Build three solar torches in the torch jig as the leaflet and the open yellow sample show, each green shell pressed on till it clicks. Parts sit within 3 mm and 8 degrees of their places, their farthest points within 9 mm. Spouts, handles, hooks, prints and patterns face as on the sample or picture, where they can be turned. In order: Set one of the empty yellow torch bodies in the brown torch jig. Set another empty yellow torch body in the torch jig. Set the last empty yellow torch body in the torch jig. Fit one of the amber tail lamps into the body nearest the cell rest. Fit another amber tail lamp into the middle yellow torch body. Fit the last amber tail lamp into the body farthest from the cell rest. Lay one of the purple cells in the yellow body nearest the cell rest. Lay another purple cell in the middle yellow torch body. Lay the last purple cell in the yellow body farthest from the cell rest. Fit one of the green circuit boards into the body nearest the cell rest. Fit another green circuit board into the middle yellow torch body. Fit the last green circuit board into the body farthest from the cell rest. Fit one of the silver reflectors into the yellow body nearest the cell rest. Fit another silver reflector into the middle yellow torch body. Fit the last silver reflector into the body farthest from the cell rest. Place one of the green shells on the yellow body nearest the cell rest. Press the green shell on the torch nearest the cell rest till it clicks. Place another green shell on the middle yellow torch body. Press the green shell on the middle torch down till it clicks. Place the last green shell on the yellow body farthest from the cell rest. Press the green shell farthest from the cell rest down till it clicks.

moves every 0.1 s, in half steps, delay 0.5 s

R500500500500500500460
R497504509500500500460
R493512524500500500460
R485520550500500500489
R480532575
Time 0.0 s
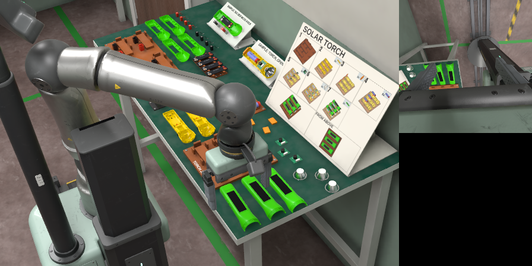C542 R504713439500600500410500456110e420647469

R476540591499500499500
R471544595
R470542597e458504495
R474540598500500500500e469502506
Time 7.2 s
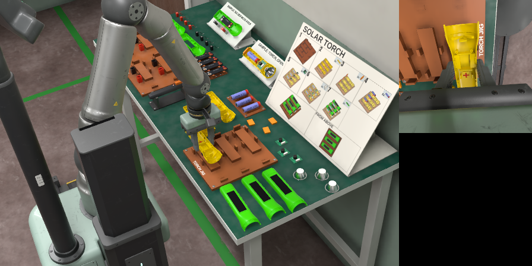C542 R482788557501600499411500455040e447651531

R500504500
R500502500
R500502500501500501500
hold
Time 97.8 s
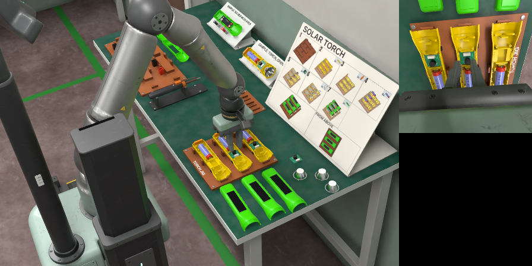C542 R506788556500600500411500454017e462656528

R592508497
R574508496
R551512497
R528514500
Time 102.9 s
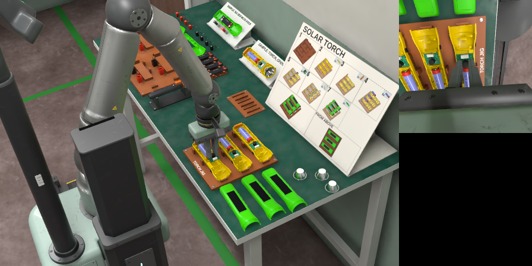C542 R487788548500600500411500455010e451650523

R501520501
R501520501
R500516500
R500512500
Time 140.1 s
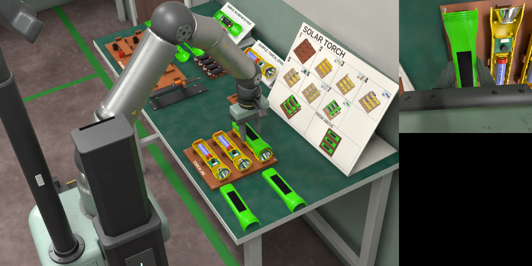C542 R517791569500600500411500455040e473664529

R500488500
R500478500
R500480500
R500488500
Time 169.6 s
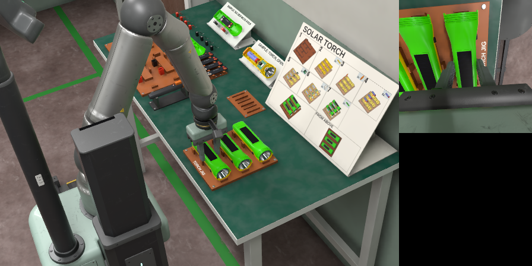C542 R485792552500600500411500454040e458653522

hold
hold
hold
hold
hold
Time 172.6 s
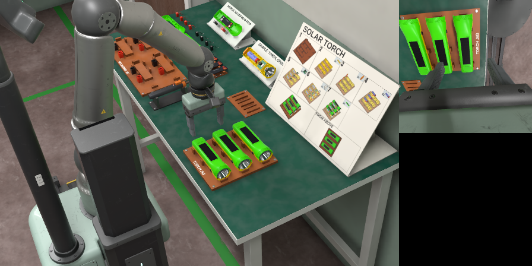C542 R485765552500600500411500454080e436643511

done
